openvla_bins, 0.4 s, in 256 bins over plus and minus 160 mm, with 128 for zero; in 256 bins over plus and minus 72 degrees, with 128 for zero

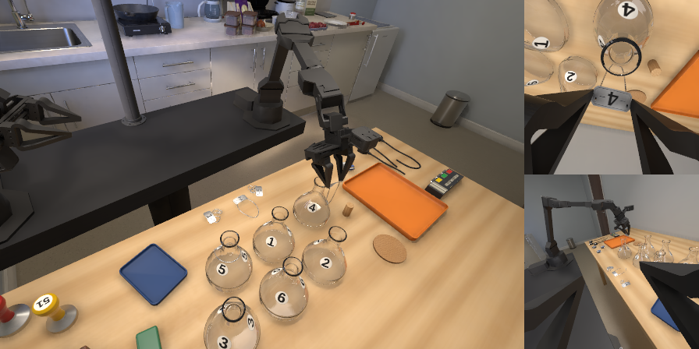R -377 -93 495, 92 8 40, 27 60 -75, 66. L 184 16 639, 17 92 36, 83 -33 46, 44. Camera 591, 9 -74 -67

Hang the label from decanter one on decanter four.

128 128 128 128 128 128 255 120 119 133 128 127 129 164
